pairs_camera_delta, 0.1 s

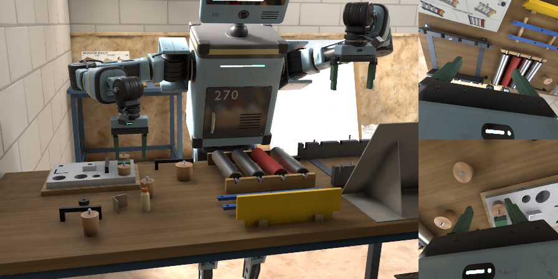R -245 48 1302, -1 96 27, -98 4 -20, 70. L 436 -165 1274, 0 96 27, -98 6 -19, 110. Base. Camera 1363, 1 -96 -27

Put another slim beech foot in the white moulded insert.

R: position x=+31 y=+8 z=-36 rotation rx=+0.0 ry=+0.0 rz=+0.1 | L: position x=+0 y=+0 z=+0 | base forward=+0 left=+0 turn_left=+0.0
